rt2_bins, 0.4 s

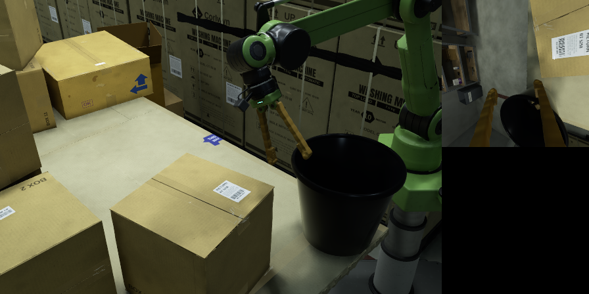R 588 535 1315, -38 30 -87, 73 -47 -49, 83. Camera 713 1433 1912, 3 -84 -54, -100 -3 -2

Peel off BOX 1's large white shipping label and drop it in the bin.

0 152 140 118 124 84 207 42
